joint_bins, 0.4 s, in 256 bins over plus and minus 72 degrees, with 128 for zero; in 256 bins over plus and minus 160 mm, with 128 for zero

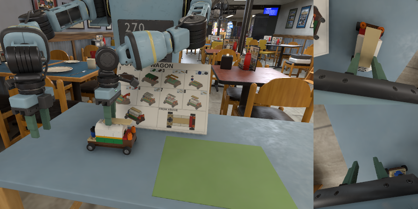R joints 84 29 -85 61 -104 76 -54, 580 -249 112, 1 -1 -100, -100 5 -1, 40. L joints 85 -4 -96 61 -105 76 -24, 477 -67 108, 1 -1 -100, 100 -4 1, 31. Torso joints 486. Base. Camera 1044 137 401, -92 -7 -37, -9 100 2

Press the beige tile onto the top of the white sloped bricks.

128 129 128 130 128 128 129 92 131 130 129 134 129 131 131 107 128 128 128 128
